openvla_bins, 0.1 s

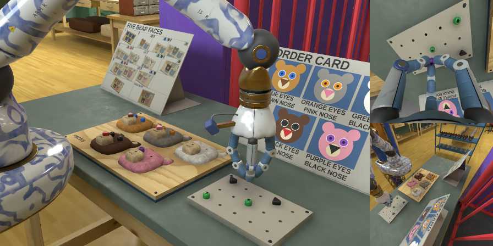R 133 101 784, 1 93 38, 16 -37 91, 9, tips 0 -12 146, 11 7 146, -11 6 146. Base. Camera 488, 0 -92 -38

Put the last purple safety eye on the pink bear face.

113 122 140 128 128 128 0 128 128 128 128 128 128 128 128 128 128 128 128
